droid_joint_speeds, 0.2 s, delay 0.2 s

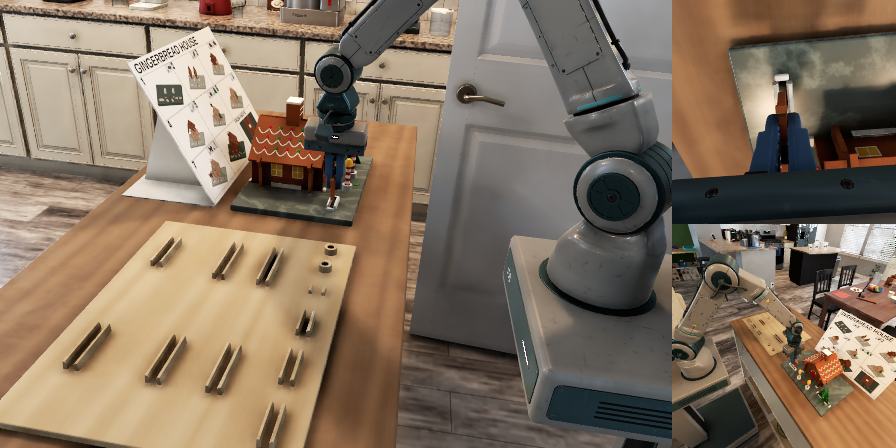R joints 34 31 11 109 -20 40 -99, 495 -235 65, -1 -13 -99, 100 -2 0, 6. Torso joints 525. Base. Camera 363 773 513, 11 -88 -47, -99 -15 6

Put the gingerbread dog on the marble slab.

[-0.03, 0.08, -0.03, 0.03, -0.04, -0.10, 0.05, 1.00, 0.000, 0.000, 0.000, 0.00]
